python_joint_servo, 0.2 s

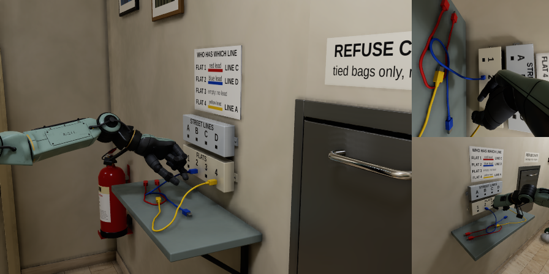R joints -32 -1 98 -37 -46 -14, 602 181 98, 56 -48 -68, 71 70 9, 14, tips 19 33 148, 21 80 150, 8 52 89, -13 48 79. Torso joints 806. Camera 428 -977 434, 21 96 -18, 98 -22 0
arm.servo_j([-0.554, -0.026, 1.717, -0.641, -0.796, -0.243])
arm.gripper.move(0.014)
arm.move_thumb(0.019, 0.033, 0.148)
arm.move_index(0.021, 0.080, 0.150)
arm.move_middle(0.008, 0.052, 0.089)
arm.move_ring(-0.013, 0.048, 0.079)
torso.move(0.806)

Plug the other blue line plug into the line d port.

arm.servo_j([-0.615, 0.033, 1.611, -0.866, -0.948, 0.052])
arm.move_thumb(0.019, 0.032, 0.148)
arm.move_index(0.020, 0.080, 0.150)
arm.move_middle(0.007, 0.052, 0.089)
